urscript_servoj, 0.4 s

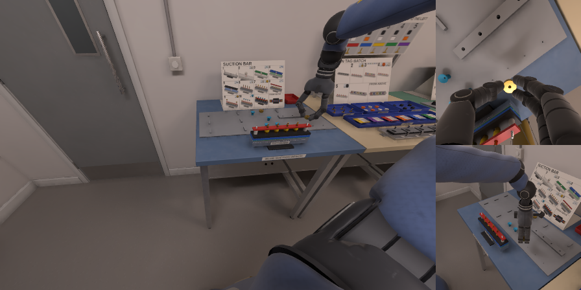R joints 1 134 -21 106 -58 36 -99, 508 -755 84, -1 -1 -100, -89 -45 1, 15, tips 0 -20 176, 15 17 178, -15 19 178. Torso joints 459. Base. Camera 129 -48 428, 69 -36 -63, -47 -88 0
servoj([0.0185, 2.3441, -0.3737, 1.8574, -1.0110, 0.6294, -1.7235])
rq_move(230)
set_thumb([0.000, -0.020, 0.176])
set_index([0.015, 0.017, 0.178])
set_middle([-0.015, 0.019, 0.178])
set_torso([0.459])
set_base([0.000, 0.000, 0.0000])

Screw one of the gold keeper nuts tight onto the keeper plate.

servoj([0.1438, 2.3522, -0.3469, 1.9698, -1.1044, 0.6393, -2.3280])
rq_move(254)
set_thumb([0.000, -0.012, 0.174])
set_index([0.015, 0.012, 0.177])
set_middle([-0.015, 0.013, 0.176])
set_base([0.000, 0.000, -0.0001])
